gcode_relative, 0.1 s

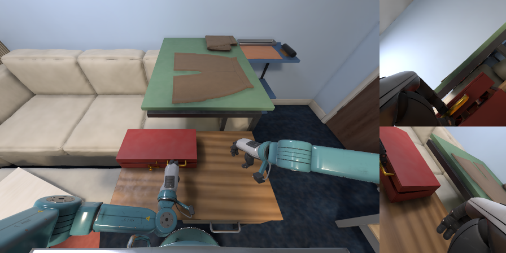R 402 -194 852, 0 0 -100, 91 42 0, 40, tips 15 19 124, 21 74 125, 4 74 125. L 414 62 776, 73 0 -68, -68 0 -73, 0, tips 15 -39 123, 18 -49 124, 6 -45 63. Base. Head 0 50. Camera 149 0 1351, 64 0 -77, 0 -100 0

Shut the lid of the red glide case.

T1 G91 G1 X0.0 Y0.0 Z0.0 A0.0 B0.0 C0.0 S40.2
T2 G91 G1 X-0.2 Y-0.1 Z-1.8 A-0.1 B-0.2 C0.0 S0.0
